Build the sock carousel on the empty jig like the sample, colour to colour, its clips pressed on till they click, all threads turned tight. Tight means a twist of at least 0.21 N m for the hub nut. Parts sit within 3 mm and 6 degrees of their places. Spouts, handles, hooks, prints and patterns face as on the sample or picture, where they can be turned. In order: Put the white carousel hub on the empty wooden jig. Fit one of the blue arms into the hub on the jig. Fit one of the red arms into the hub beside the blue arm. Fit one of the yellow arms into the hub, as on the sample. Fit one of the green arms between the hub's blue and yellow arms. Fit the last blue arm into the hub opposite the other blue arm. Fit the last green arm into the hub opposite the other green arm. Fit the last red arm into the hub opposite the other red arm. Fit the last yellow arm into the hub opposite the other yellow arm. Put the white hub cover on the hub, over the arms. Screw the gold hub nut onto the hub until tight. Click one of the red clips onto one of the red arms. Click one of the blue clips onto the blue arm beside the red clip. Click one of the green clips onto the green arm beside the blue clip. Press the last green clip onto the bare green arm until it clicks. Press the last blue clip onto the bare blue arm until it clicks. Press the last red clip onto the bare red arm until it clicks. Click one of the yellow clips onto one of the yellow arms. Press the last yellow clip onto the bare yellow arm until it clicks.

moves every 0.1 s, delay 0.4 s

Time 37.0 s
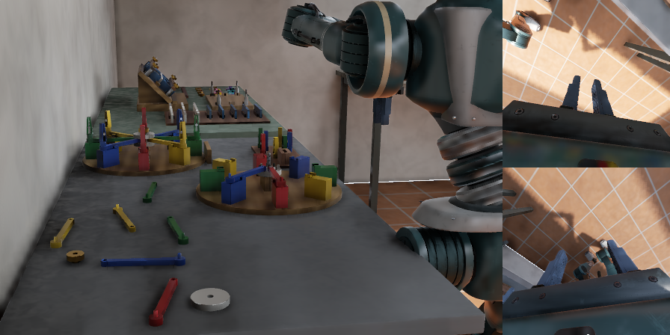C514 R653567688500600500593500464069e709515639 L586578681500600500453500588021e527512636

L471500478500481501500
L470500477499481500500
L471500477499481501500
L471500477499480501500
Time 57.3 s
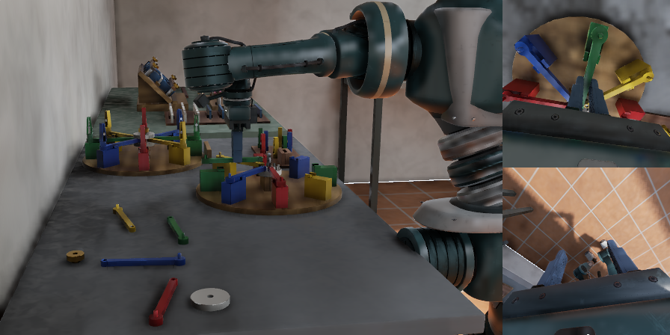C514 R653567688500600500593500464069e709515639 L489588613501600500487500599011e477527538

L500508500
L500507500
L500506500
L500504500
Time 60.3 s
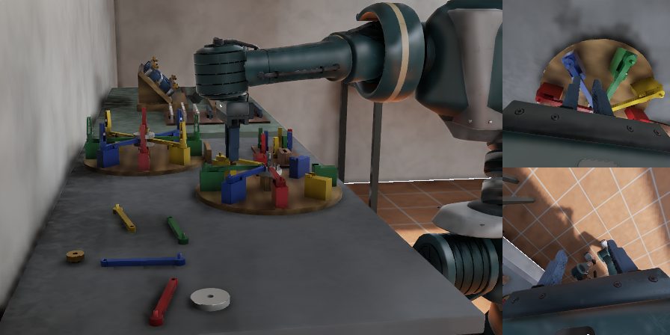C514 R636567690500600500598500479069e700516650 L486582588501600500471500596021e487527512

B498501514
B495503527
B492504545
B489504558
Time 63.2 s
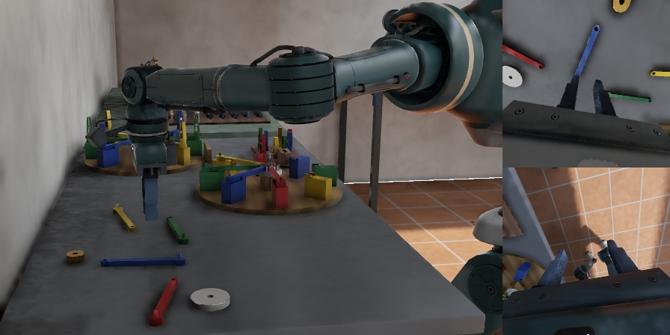C514 R590567679500600500599500515069e664516664 L451590509501600500483500599026e509526464

hold
hold
hold
hold
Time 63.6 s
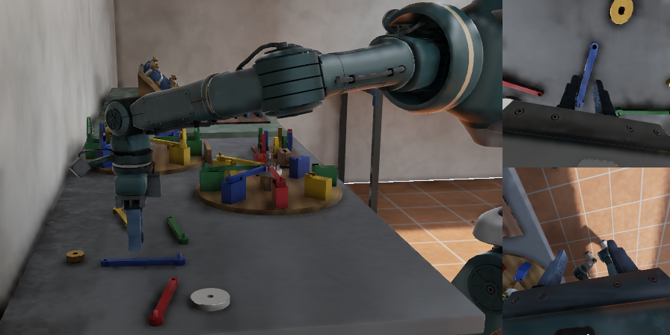C514 R590567679500600500599500515069e664516664 L448599507500600501493499600026e508525465

L500508500
L500516500499500499490
L500519501
L500515501500500500500
L500508500
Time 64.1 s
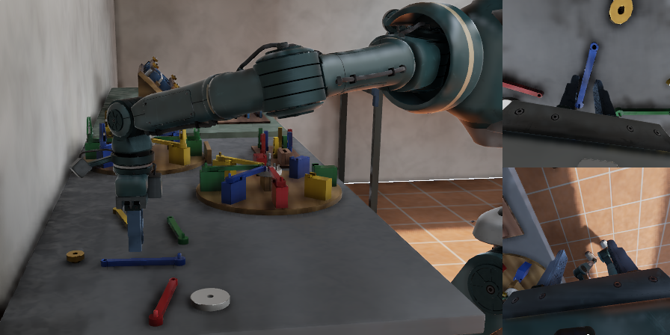C514 R590567679500600500599500515069e664516664 L448599507500600501493499600026e508525466

L500503499
hold
L500500500500500500484
hold
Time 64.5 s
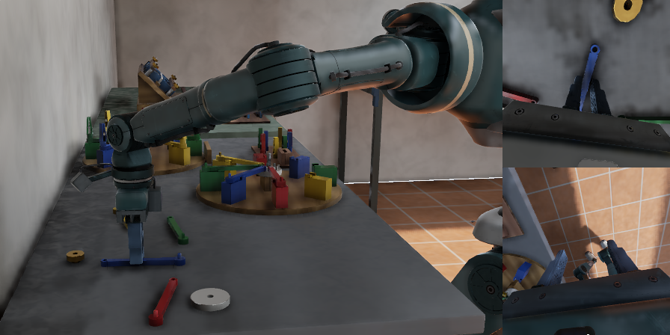C514 R590567679500600500599500515069e664516664 L448606507501600500493500600016e506525468

hold
hold
hold
hold
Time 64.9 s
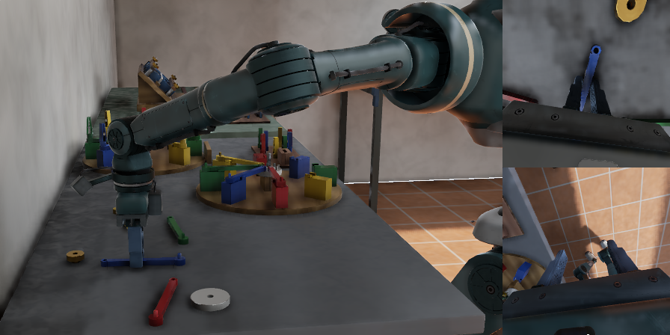C514 R590567679500600500599500515069e664516664 L448607507501600500493500600012e506525468

hold
hold
L500500501
hold
L500500501
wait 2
L500488500
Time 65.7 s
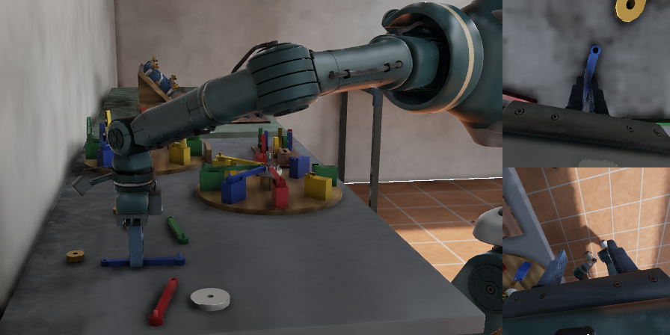C514 R590567679500600500599500515069e664516664 L448607508501600500493500600011e506525468

L500475501500498500500
L503460504500495500500
L505452509500493500500e508505493
L510449517500492500500
L514452526500492500500
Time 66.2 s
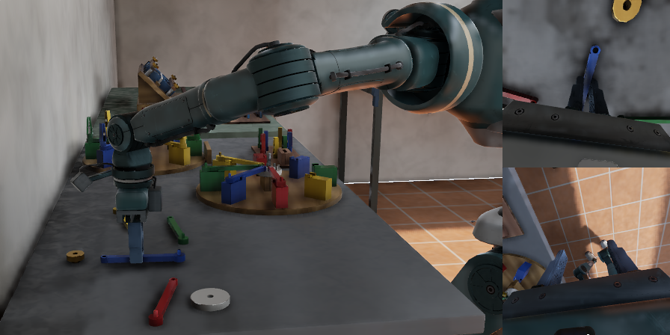C514 R590567679500600500599500515069e664516664 L448602508501600500492500600011e507525466

L519459535499492499500
L522467542500492499500
L525476546500492500500
L526482548500492500500
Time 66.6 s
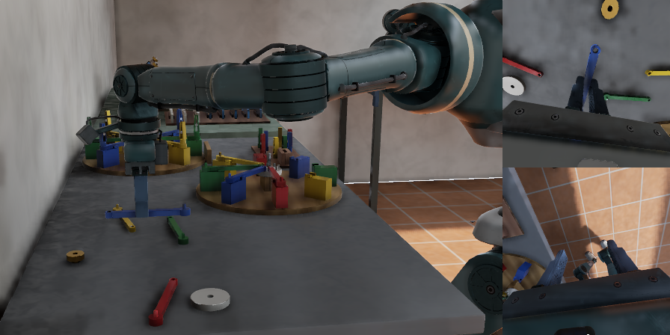C514 R590567679500600500599500515069e664516664 L452582514500600500482500598011e509526465

L527488550500492500500
L527493551501492500500
L528497552501491499500
L528498552501491499500
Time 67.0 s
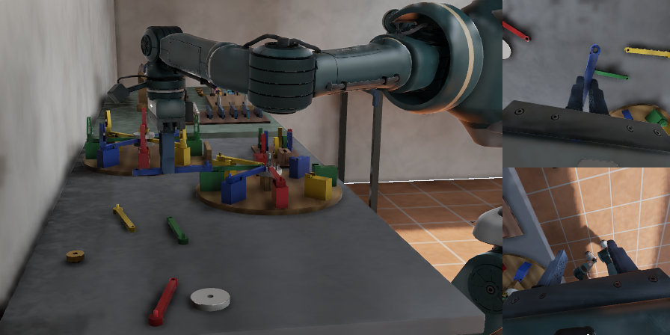C514 R590567679500600500599500515069e664516664 L462570533500600499470501596011e504523470

L528499552500492500500e482488535
L528500551500492500500
L528500551501492500500
L529501552501492500500
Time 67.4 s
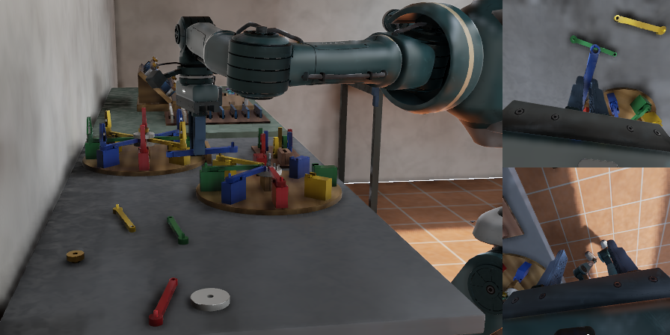C514 R590567679500600500599500515069e664516664 L475568554501600500459501591011e496520482

L528500552501492500500
L528499551501491499500e492488549
L528500551501491499500
L527500551500492500500
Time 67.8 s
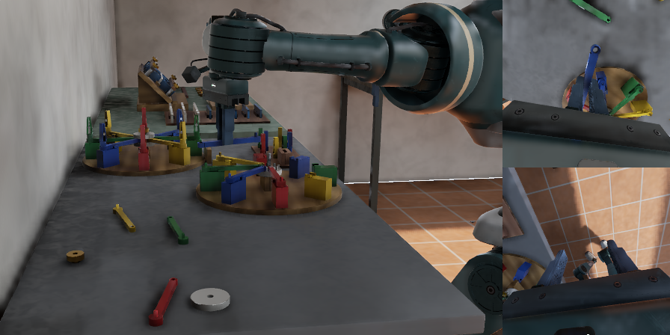C514 R590567679500600500599500515069e664516664 L487568575500600499449501586011e489515500

L528500551500492500500
L528499551501492500500
L528500551501492500500
L528501551500492500500
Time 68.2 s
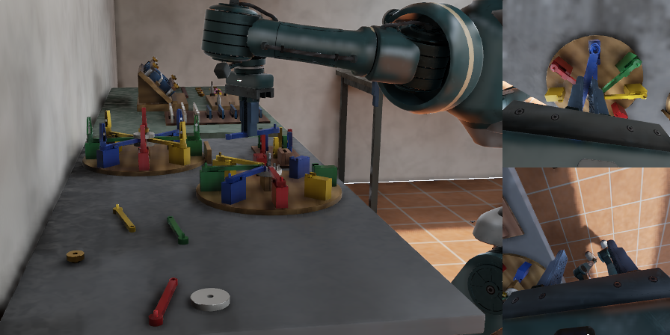C514 R590567679500600500599500515069e664516664 L499568596501600499439501579011e487511522

L527505550500492500500
L526513546501492500500e520502548
L517530530501492500500
L506543513501493500500
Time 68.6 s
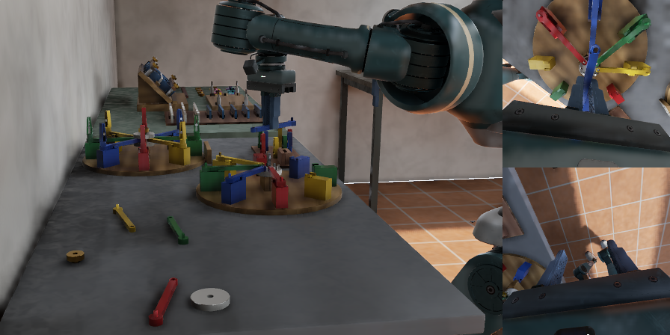C514 R590567679500600500599500515069e664516664 L511568617501600499430501571011e492510545

L500543502500495500500
L499530500500497500500
L500516499
hold
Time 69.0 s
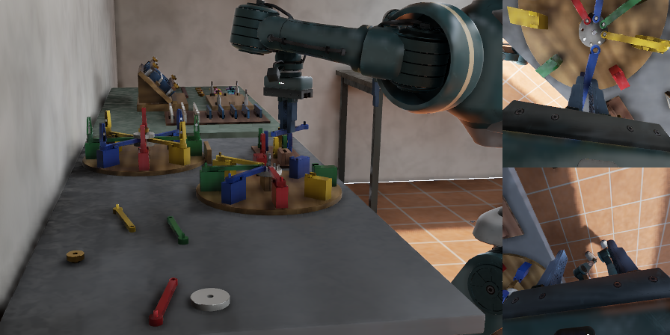C514 R590567679500600500599500515069e664516664 L519579630501600499422501563011e498514559

hold
hold
L500502501500499501500
L500505501
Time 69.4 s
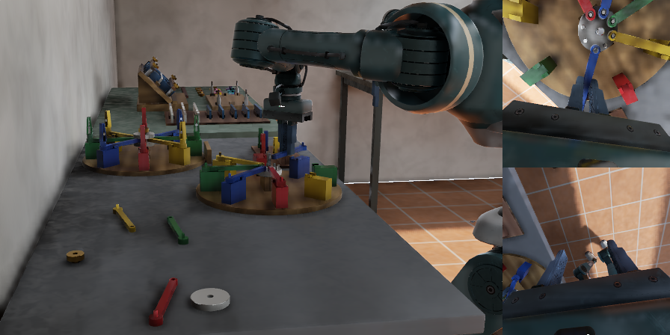C514 R590567679500600500599500515069e664516664 L519588630501600499420501560011e498518559

L500508500
L500508500
L500507500
L500506500
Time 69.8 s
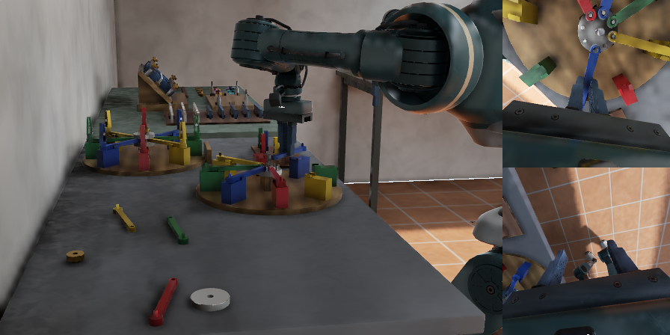C514 R590567679500600500599500515069e664516664 L519589630500600499420501560011e498519560

L500504499
hold
hold
hold
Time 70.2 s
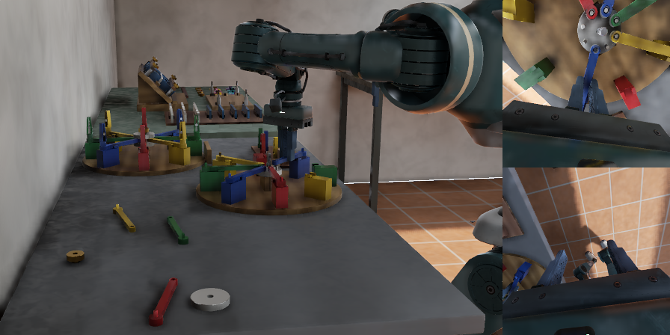C514 R590567679500600500599500515069e664516664 L519592630500600499420500560011e498520560

L500500500500500500510
hold
hold
hold
hold
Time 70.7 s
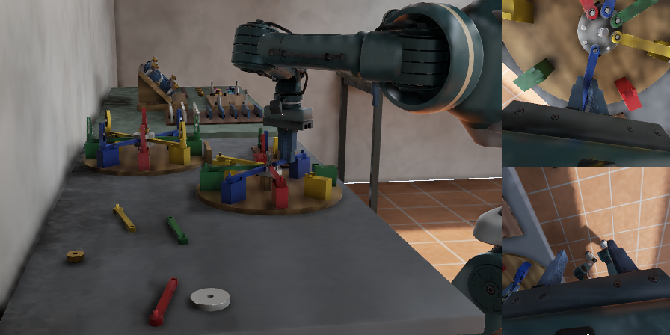C514 R590567679500600500599500515069e664516664 L519592630500600499420500560013e498520560

hold
L499490500500499500500
L498479498500497500500
L492470489501493500500
L485467478501490500505
L477474467500489500500
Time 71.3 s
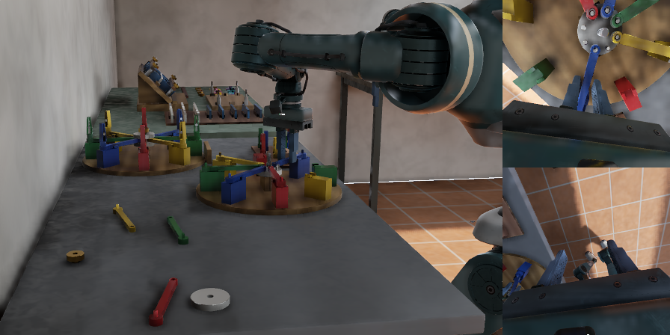C514 R590567679500600500599500515069e664516664 L519592630500600499420500560021e498520560

L472484460499488499500
L469494457500488499500
L469498456500487500500e488498452
L469500455499487500500e492497454
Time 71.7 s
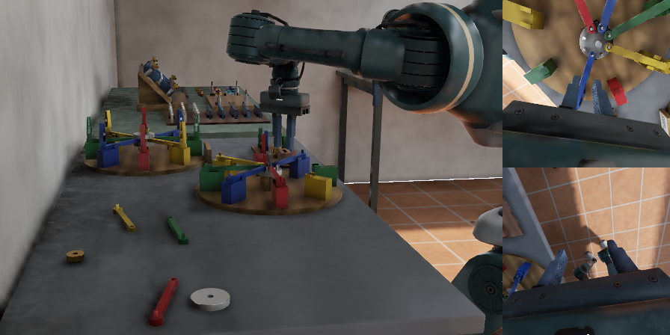C514 R590567679500600500599500515069e664516664 L516581626500600500415500552026e495515554

L469500456499488500500
L469500456500488500500
L469500456500488500500
L469500456499488500500
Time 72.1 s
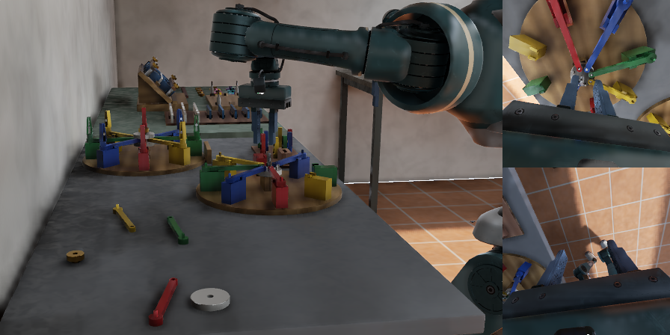C514 R590567679500600500599500515069e664516664 L503577609501600501407500536026e489513535

L469500456499488500500
L469501456500488500500
L469502456500488500500
L469505456499487500500
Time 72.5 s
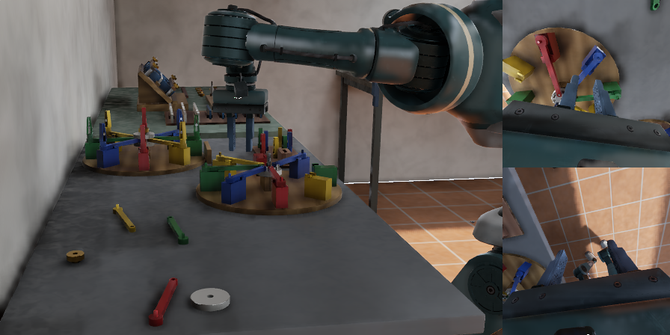C514 R590567679500600500599500515069e664516664 L488577588501600501401501517026e487515511

L470510457499487501500
L471518459500488501500
L475525463500488500500
L480534471499488500500
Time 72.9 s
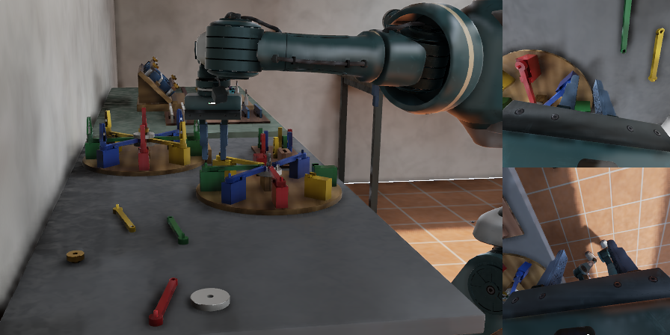C514 R590567679500600500599500515069e664516664 L476577572501600501400501502026e489517498

L486539481499489500500
L493535490500492500500
L497525496500495500500e498501503
L499513499e498499503
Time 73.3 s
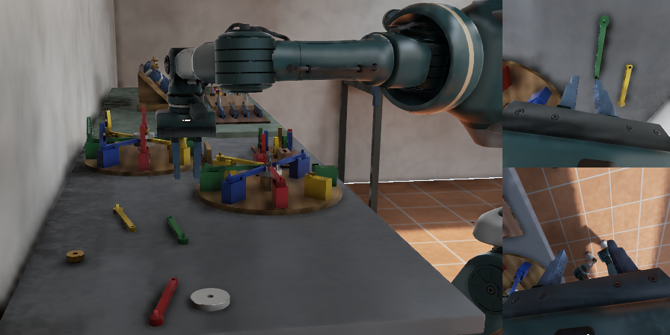C514 R590567679500600500599500515069e664516664 L463586554501600501402501481026e494521486

L500504500500499501500e499499500
Le500500498
hold
hold
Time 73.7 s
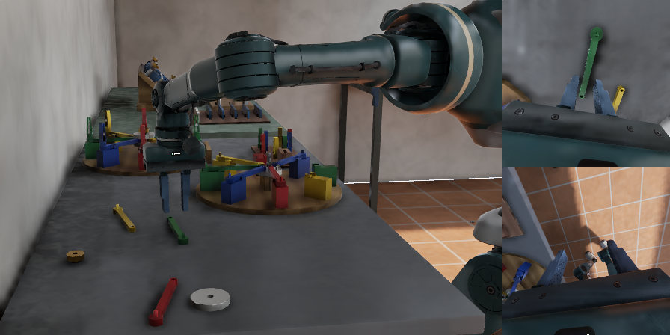C514 R590567679500600500599500515069e664516664 L460598550501600500404501471026e494523486

L500509501
L500517501500500499490
L500519500
L500515500
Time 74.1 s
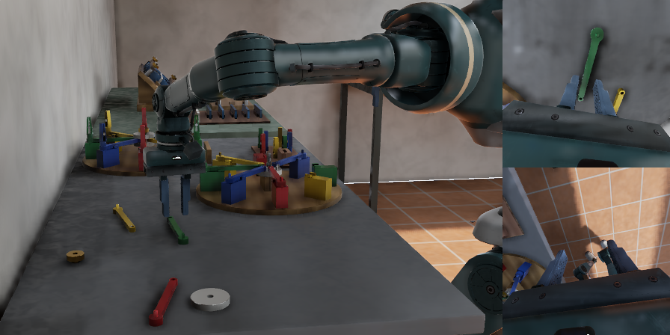C514 R590567679500600500599500515069e664516664 L460599550500600500404500470026e494522486

L500509500
hold
L500500500
L500500500500500500484
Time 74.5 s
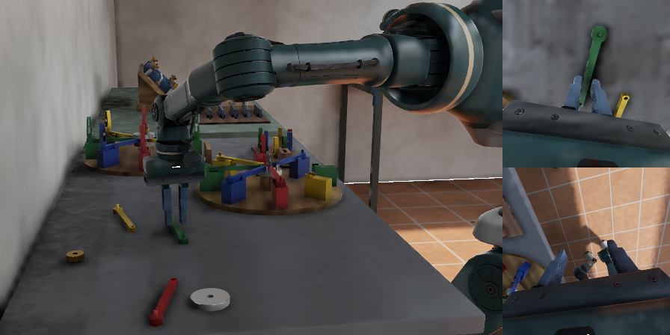C514 R590567679500600500599500515069e664516664 L460605550501600500404501470016e493523488

hold
L500500500
hold
hold
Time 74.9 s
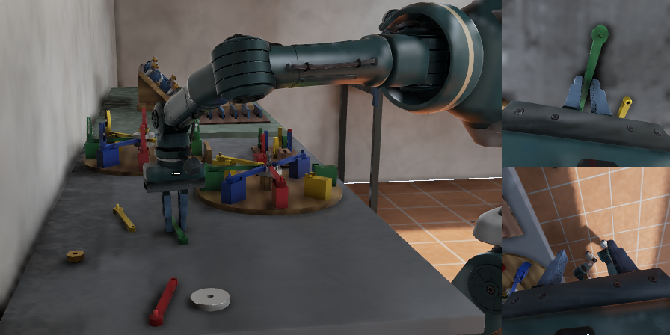C514 R590567679500600500599500515069e664516664 L460607550501600500404501470016e493523489

hold
L500489500500499500500
L500477500500496500500
L500463501500491500500
L501454501500486500500
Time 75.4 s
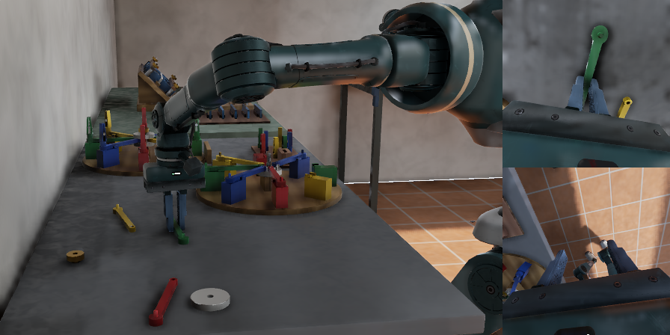C514 R590567679500600500599500515069e664516664 L460607550501600500404501470011e493523489

L505449506500484500500
L511450511500483500500
L519456520500483500500
Re500500499 L526464528500483500500e494489513
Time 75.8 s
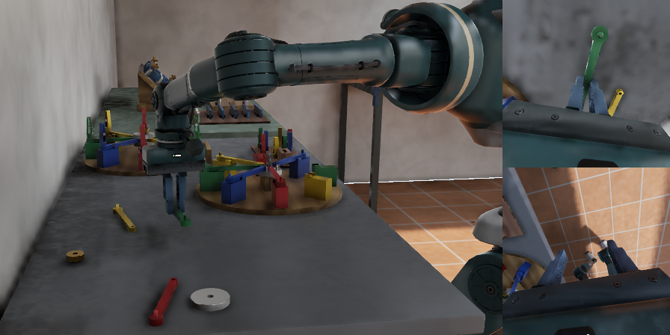C514 R590567679500600500599500515069e664516664 L460593551501600500409501459011e494522485

L532473534499483500500
L535481538500482500500
L537489539500482499500
L537495540500483499500
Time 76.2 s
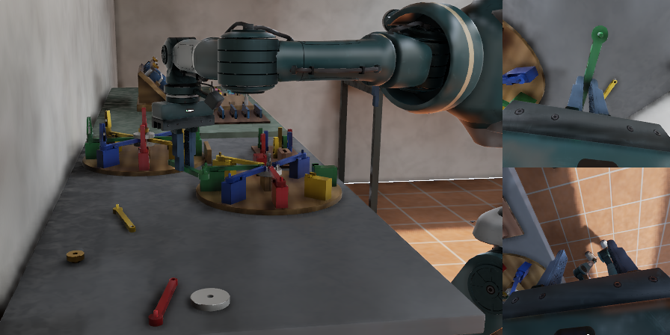C514 R590567679500600500599500515069e664516664 L468574558500600501421501438011e493519487

L537498541500483500500
L537499541501483500500
L537500540501482500500
L538500540501482499500e497488544
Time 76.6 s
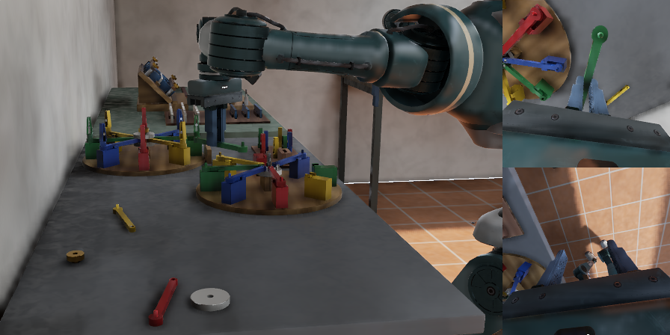C514 R590567679500600500599500515069e664516664 L483568574500600500439500421011e490514499

L538500540500483499500
L537500540500483500500
L538502540500482500500
L537502540501482500500
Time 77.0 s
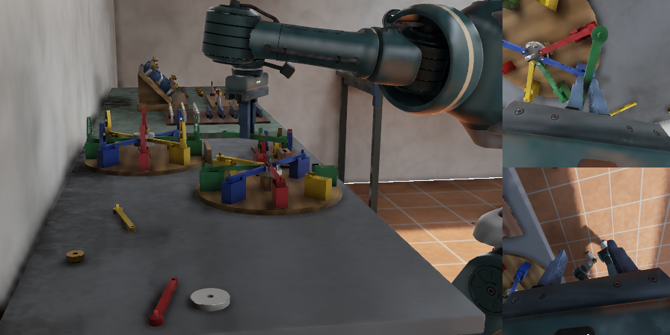C514 R590567679500600500599500515069e664515664 L499568590500600500461500408011e487511516

L536509539501483500500
L533518536500483500500
L524531526500483500500
L514540514501484500500e506514521
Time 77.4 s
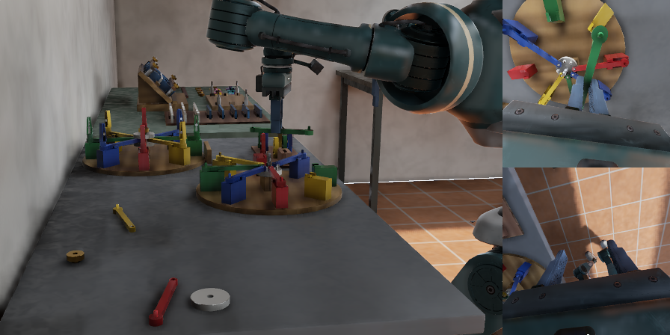C514 R590568679500600500599500515069e664515664 L515569606500600499485499401011e490508536

L505537505501489500500e502512509
L501527501501494500500
L499514500500497500500
hold
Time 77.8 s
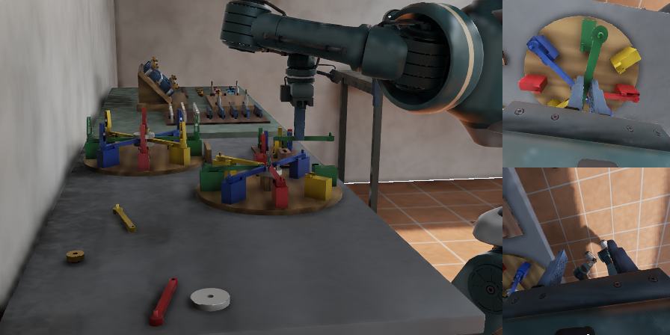C514 R590568679500600500599500515069e664515664 L526581617500600499509499400011e494511551

hold
hold
hold
L500503500
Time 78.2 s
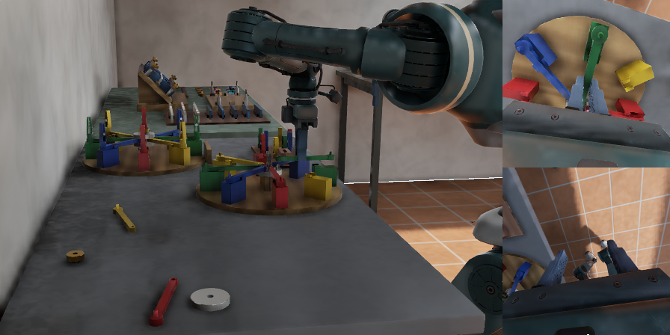C514 R590567679500600500599500515069e664515664 L526588618500600500515500401011e494514552

L501506500500501500500
L501508500
L500508500
L500507500
L500506500
L500504500
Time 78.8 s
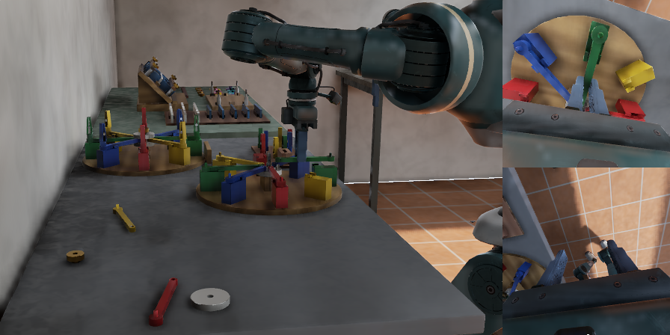C514 R590567679500600500599500515069e664515664 L526589618500600500514500401011e494515552

hold
hold
hold
L500500500500500500500
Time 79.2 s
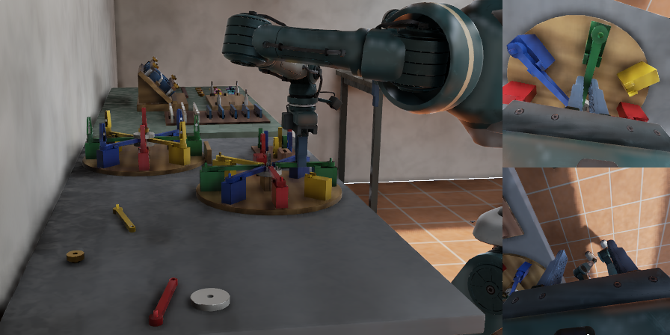C514 R590567679500600500599500515069e664515664 L526592618500600500514500401011e494516553

L500501500500500500510
hold
hold
hold
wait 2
